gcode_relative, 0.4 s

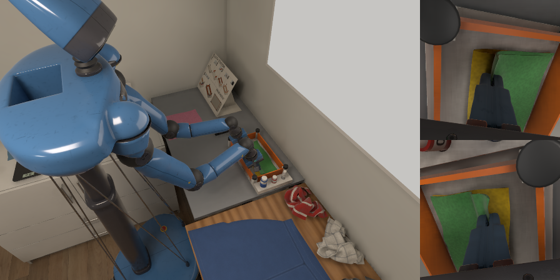R 651 -101 43, 37 -3 -93, -92 7 -37, 2. L 665 74 42, 38 -3 -93, 92 -8 38, 2. Base. Camera 80 -816 1133, 28 66 -70, 91 -42 -4

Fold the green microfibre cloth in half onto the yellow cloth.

T1 G91 G1 X-2.7 Y0.1 Z-4.3 A0.3 B1.2 C0.1 S0.0
T2 G91 G1 X-2.5 Y0.3 Z-4.5 A0.0 B1.3 C0.0 S0.0
